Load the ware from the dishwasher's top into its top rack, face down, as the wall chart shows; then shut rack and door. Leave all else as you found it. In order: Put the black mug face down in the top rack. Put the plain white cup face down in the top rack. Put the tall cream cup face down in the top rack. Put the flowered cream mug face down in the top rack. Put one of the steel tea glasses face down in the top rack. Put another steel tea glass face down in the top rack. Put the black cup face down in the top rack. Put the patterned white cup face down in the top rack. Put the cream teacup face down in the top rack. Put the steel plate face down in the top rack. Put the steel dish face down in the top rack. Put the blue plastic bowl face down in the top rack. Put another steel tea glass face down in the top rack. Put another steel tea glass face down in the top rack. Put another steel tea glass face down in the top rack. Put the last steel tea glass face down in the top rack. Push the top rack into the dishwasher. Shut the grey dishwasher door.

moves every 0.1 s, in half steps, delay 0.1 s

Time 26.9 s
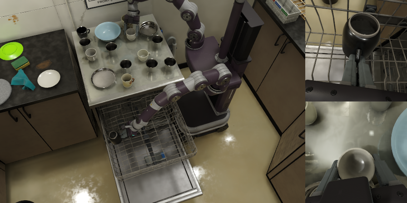C558 R465837596490587451402500521070e531758605 L449919446440580490481498598016e530825470

hold
L503498499
hold
R503494499 L504496500
R503476499 L515482501
R503454499498500499500 L526464503501500503500
R504430493492502493500 L539448508504500505500
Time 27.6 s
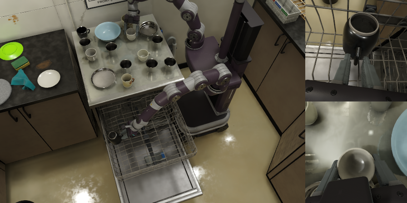C558 R465835596490587451402500521070e532758605 L450918446440579490481498598026e531823470

R503418481485506485500 L546440511509502509500
R503420461479506480500 L552426517515504515500
R500428441475508475500 L556414523522506523500
R499440427473508474500 L552410530526506528500
R497452417473508474500 L546416532527506526500
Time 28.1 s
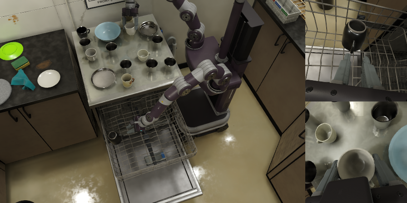C558 R465816588499580441405517525070e531757604 L462900449430572499484486598026e545808471

R496460407471508473500 L544416533527506526500
R497466401471508473500 L540418535528506529500
R496472398471510473500 L537416536528508529500
R495476395473510474500 L535416537528508529500
R495478392473510474500 L532418538528506529500
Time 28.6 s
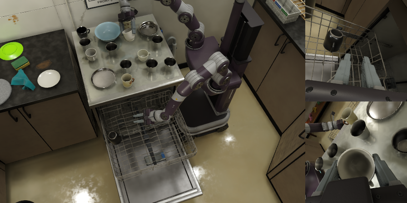C558 R464806564512563423415546525070e525761599 L473878458415550516495462592026e559796472

R493480391471510473500 L529420539528506529500
R493484391471510473500 L529418539527508530500
R493486391473510474500 L526418539527508530500
R493488391474510472500 L523418537528506529500
R490490392471510473500 L520418538528506529500
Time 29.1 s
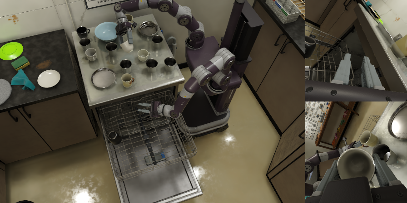C558 R462802535518540410431570518070e519765590 L480857467406521528511442581026e568789474

R491492395471510473500 L518420539527508530500
R491492399473512474500 L513422539527508530500
R492492402474512472500 L509420539527506530500
R492492409474510472500 L504420539527506530500
R491494416472510471500 L497418539527506530500
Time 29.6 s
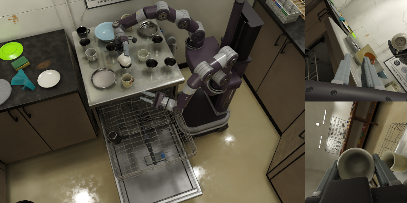C558 R460800507516514402452588504070e515771578 L484836477406489533531431565026e571786478

R489496424471512473500 L488420539527506530500
R491494436473512474500 L475424539526506528500
R494494449475510475500 L464426537526506528500
R496496470482508479500 L464442528520504522500
R499498486485506485500 L468460521512502516500
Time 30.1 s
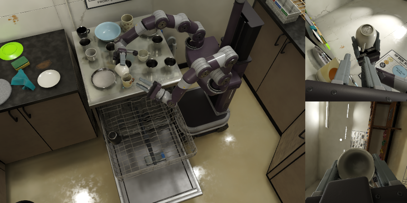C558 R458798488508487401475596486070e512778568 L478816487415458531552429547026e566786484

R500496496 L483478514507502508500
R503498499497502496500
R502498501 L502498501
R502498501500500500500
hold
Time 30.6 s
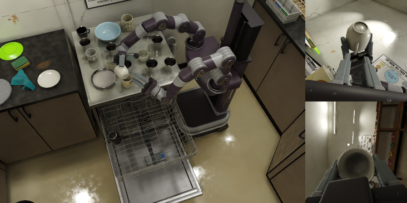C558 R457798486503481402482596480070e513779566 L474811489419450529558430542026e563788486

L499496502
L485484503499498502500
L472474505
L468476508
L472478510
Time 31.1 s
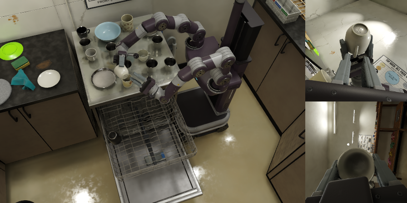C558 R457798486504481402481596481070e513779566 L470808490419449529558431542026e562787487

L476482510
L482486508
L490490506
hold
hold
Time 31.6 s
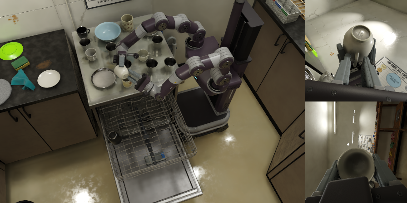C558 R457798486504481402481596481070e513779566 L464804491419449529558431542026e559787488

L504498502498500499474
hold
L502496501
hold
hold
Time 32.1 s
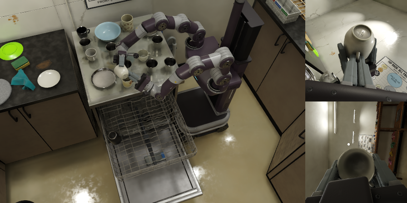C558 R457798486504481402482596480070e513779566 L464804492418450529558430543006e560786488

hold
hold
hold
L502494501
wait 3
R504500502500500500520
hold
hold
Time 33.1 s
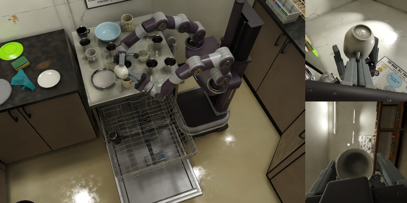C558 R457798486504481402482596480090e513779566 L464804491419450529558431543006e560786488

R502498501
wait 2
R502500513
R502504535
R504510556503500504500
R507514572506502510500
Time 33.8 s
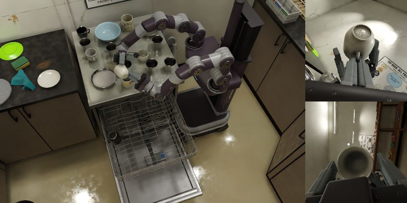C558 R457799489504481402482596480090e513778568 L464804491419450529558431543006e560786488

R520518563511506517493 L503494490
R538524543517510523500 L504490468
R551524519522512526500 L503492440496498495500
R557524504526514528500 L499498413487496486500
R556524496528516524500 L494510406479494480500
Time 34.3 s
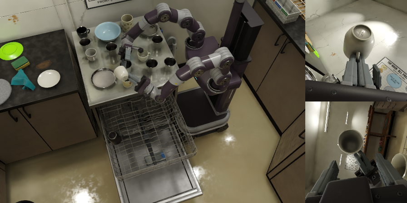C558 R464805503498492400465594493083e519769576 L464803485418451530557430544006e560786485

R552524492530516521500 L489530407475492475500
R544524490531516519500 L485546414474490472500
R537522490532516517500 L483560422475490471500
R530520491533518515500 L481570430473492470500
R524518490534518514500 L480576439473492470500
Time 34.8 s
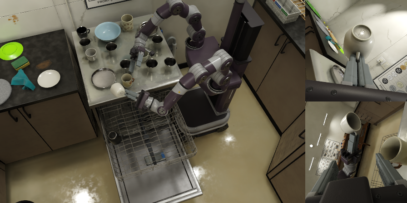C558 R476811501482516403449583523083e536757576 L461812461408478533538431561006e562785473

R518516492532520513500 L482582445473492470500
R513514493531520510500 L482588449472492471500
R507514495532522508500 L483594452472492471500
R503514495532522508500 L485598456473492470500
R499512497532522508500 L486600458473494470500
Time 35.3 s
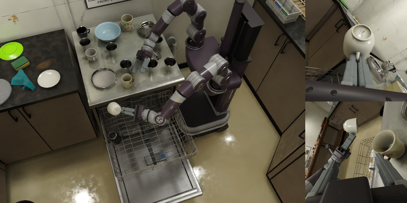C558 R480816498462540417448565555083e549751576 L456835446405512528516440579006e557792465

R496510500532522508500 L487602461473494470500
R493510501531522505500 L487604466472494471500
R490508501531524505500 L489608469472494471500
R489508503531524505500 L493610471473494470500
R491508504530524503500 L495608472473494470500
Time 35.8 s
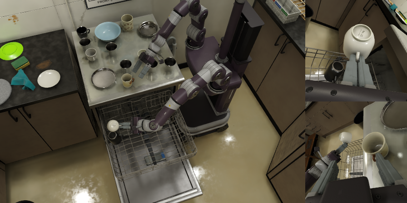C558 R478819498444558441458542581083e555751573 L452864435412543518498458591006e550802460

R488506505530524503500 L496610473473494470500
R487506507530524503500 L499610477473494470500
R486504509529524505500 L502608483473496470500
R488502509529524505500 L505604487475496471500
R491500509526522503500 L507592492477496476500
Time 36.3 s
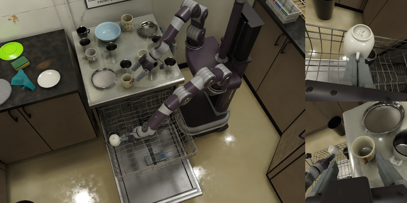C558 R474822499432568472476515596083e554756565 L451893428428569501485483597006e542815459

R495500509520518502500 L507570499484498484500
R499498506511510501500 L506542506491500491500
R500498504504504502500
L502500505
hold
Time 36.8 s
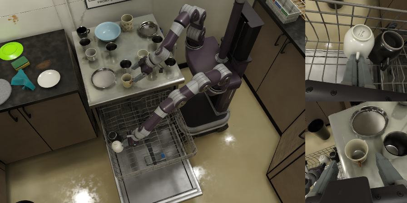C558 R473822500428569492489500599083e552758558 L453910426439579492483497598006e537824460

R501498503500500500500
hold
hold
L499498502
hold
hold
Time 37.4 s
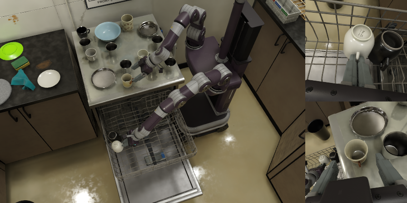C558 R473822500428569492489500599083e552758558 L452910426439579492483497598006e537824460

hold
R487512502 L508514502499500497500
R472526501 L511532501498500495500
R464534499 L508538502
R464532499 L505530503
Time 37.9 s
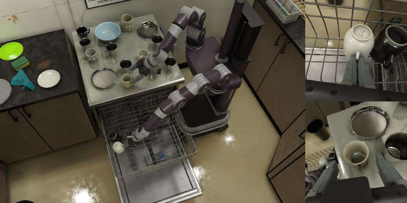C558 R469826500428569492489500599083e550760557 L454915426441580492483497598006e536827460

R470528502 L505522503
R476522503 L505518503
R481518501
R484514500
R490508501
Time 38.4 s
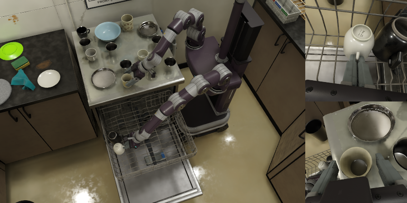C558 R461832499428569492489500599083e544765553 L454920426440580491482498598006e537833460

L504502505
R501498503
R501498503500500500460 L504502505499500497520
R501498503500500500460
R501498503500500500460
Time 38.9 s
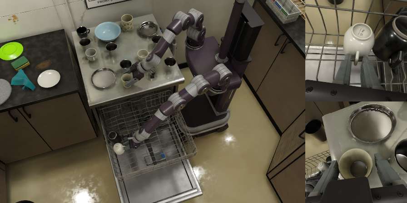C558 R460833499428569492489500599064e543766553 L454921427441580491482498598026e537833460

R501498503500500500490
R501498503500500500490
R501498503500500500490
L504494502
L514480503
R504494502 L527464505502500501500
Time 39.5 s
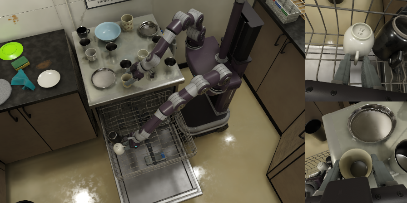C558 R460833499428569492489500599063e543766553 L454920427441580491482498598026e537832460

R504474502 L535454507506498501500
R503452499497500501500 L536452508512498502500
R502440488488502496500 L537452511523496503500
R503442470479502493500 L537452516534494505500
R501468444469504490500 L537452516538494505500
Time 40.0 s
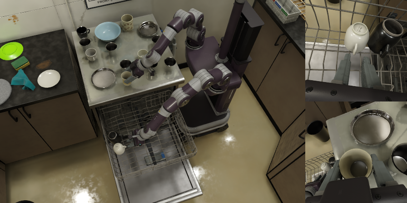C558 R461825498429570490490503599063e544763554 L462910428439579497481489597026e541819459

R503498420464504487500 L537452516538494505500
R503524406464504487500 L533454515538494505500
R502538399461504488500 L530454516538492505500
R504546400461504488500 L530454516537492507500
R506548401461502488500 L530454516539494508500
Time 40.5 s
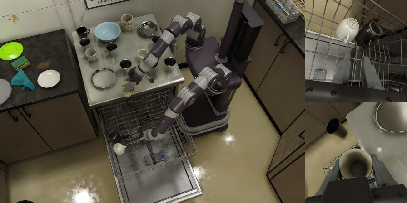C558 R461826476437572472497534594063e540770546 L471898432434573519476456586026e548808453

R504546409463502489500 L530454516539494508500
R503542420463504489500 L528456515538494505500
R504528446468502492500 L528454515538494505500
R504512472478500495500 L528454515539494508500
R502504492488500496500 L527454517537494507500
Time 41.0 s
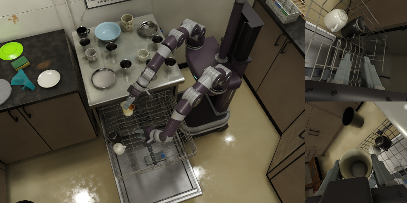C558 R462838454443567452505561579063e535783537 L478886435428559537474428565026e555803449

R503502499 L525454516539494508500
L524456515539494508500
L523456512538494505500
L522456514538494505500
L522454514537494507500
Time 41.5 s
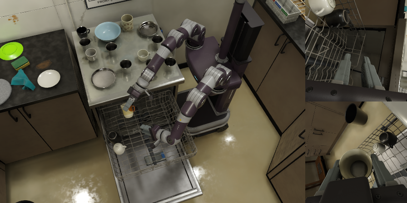C558 R462839452445565448506565576063e534784537 L485875439422539549476409535026e560801446

L519454515537494507500
L517456514539494508500
L516458513539494508500
L514458512537494507500
L511456513537494507500
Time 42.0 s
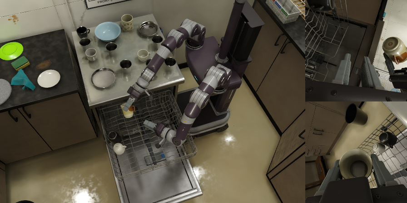C558 R462839452445565448506565576063e534784537 L489864442417516553481402500026e563800444

L511458513537494507500
L509458514537494507500
L505460512537494507500
L501460512537494507500
L495462513537494507500
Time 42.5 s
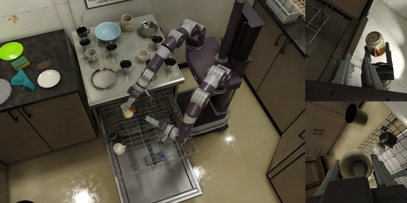C558 R462839452445565448506565576063e534784536 L491853445413494550487407466026e564799445

L492462514537494507500
L488464514537494507500
L481464515537494507500
L474468515533494506500
L473474513527494505500
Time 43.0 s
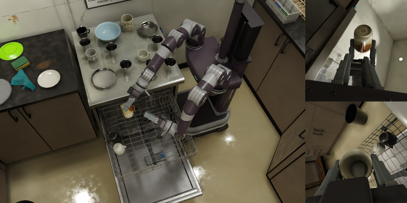C558 R462839452445565448506565576063e534784536 L488844448412473539495423436026e560799448

L478484511519496503500
L489490508511498501500
hold
hold
hold
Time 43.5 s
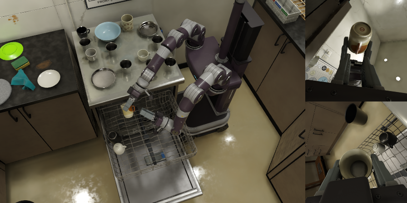C558 R462839452445565448506565576063e534784536 L484840450412466531499434425026e556799452

hold
hold
R502496505
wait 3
L483490507
L466482513499498502500
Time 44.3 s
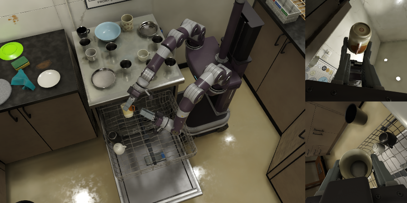C558 R462839453445565448506565576063e535784537 L484840450411466531499434425026e556799452

L464480517
L469482515498498499500
L473484513498498499500
L478488511
L489494508500498500500
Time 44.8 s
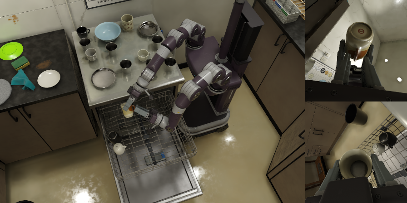C558 R462839453445565448506565576063e535784537 L475836452411466531500433426026e552797456

L498496504
hold
L502496501499500502474
hold
L501498503500500500500
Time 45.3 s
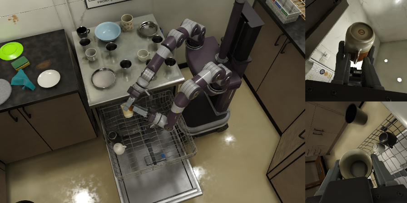C558 R462839453445565448506565576063e535784537 L473836453411465530501433426018e551797457

hold
hold
hold
R500498504499500502520
hold
R503498504
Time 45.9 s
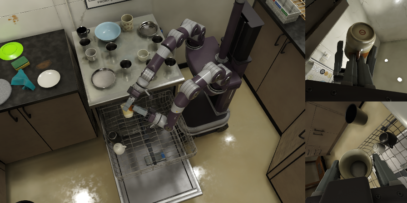C558 R462839453444565448506565575083e535784537 L473836453411465530501433426006e551797457

hold
hold
hold
R507490508
R519476519
R534460534503502499500
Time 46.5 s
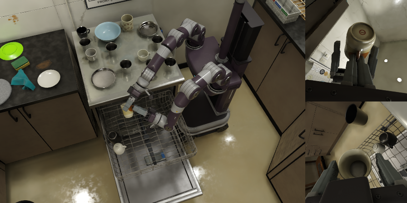C558 R462838453444565448506565575083e535783537 L473836453411465530501433426006e551797457

R544448549505504498500
R543446567509508496511 L496504495
R533452586515512494500 L484520484
R521462600516514495500 L473532479492500498500
R512468609516514495500 L470536479480504498500
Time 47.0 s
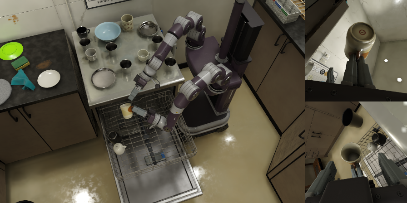C558 R472826468443569455511561579094e544768548 L471838451411465530501433426006e550800456

R507474613517514493500 L474536486470506497500
R504476614517516493500 L473538490465506497500
R500480614516516495500 L473536495462506495500
R499482615516516495500 L476536498462506495500
R498484617515514494500 L476534503461508497500
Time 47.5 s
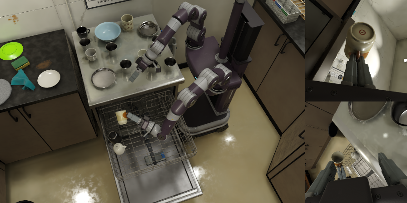C558 R473819496441576472523549584094e551757563 L463848447413477543495416446006e548810451

R496486616515514494500 L477534505459508496500
R494488615514516496500 L477532508459506496500
R494490615514516496500 L481532510461508497500
R495490618515516494500 L480532512461508497500
R493492619515516494500 L480532512461508497500
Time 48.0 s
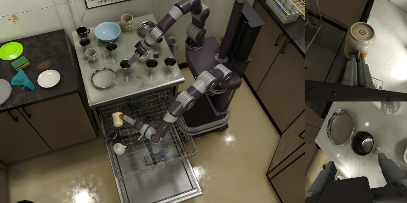C558 R471816526441580488536538585094e557751576 L457858449416498555488403479006e546815451

R492492616514516496500 L482532513461508497500
R492494616514516496500 L482532513461508497500
R494494615514516496500 L483530514462508498500
R494496615514518496500 L483530514462506498500
R491496618515518497500 L483532514461506497500
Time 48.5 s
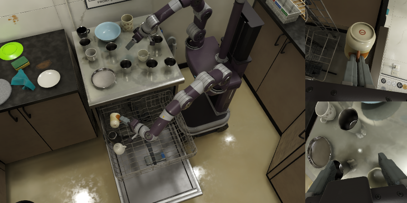C558 R468815556444583505548527583094e561749584 L451867452421522558485402516006e543817453

R492498616515518497500 L483530514461508497500
R492498616514520496500 L485530515461508497500
R493498617514520496500 L485532515461508497500
R491500618514520496500 L485532515461508497500
R491502618516522495500 L487532516462508498500
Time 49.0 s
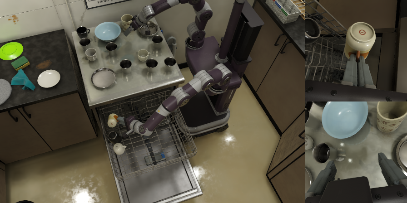C558 R466815586449583523562516577094e560749587 L447876455426544551484415550006e539816458

R494502613516524495500 L489532512462508498500
R495502611518526496500 L489534512461508497500
R495500588517524498500 L489534512461508497500
R498500558513522498500 L490534510462508498500
R501498528510514499500 L493534510462508498500
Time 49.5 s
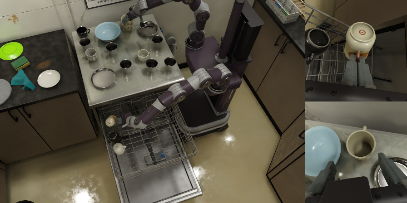C558 R463816614460580544577504564094e553750590 L443886459432563537486439578006e535815464

L493536510461508497500
L493538508462508498500
L496542507462508500500
L497544505462508500500
L501546503462506498500
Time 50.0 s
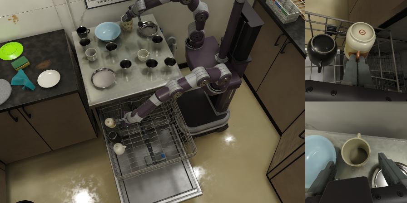C558 R463816617463579550581501559094e551751590 L440898461436575518492470595006e532817472

Re488484501 L504544502469506499500
L504540500478504499500
L504526500488502501500
L504512502
hold
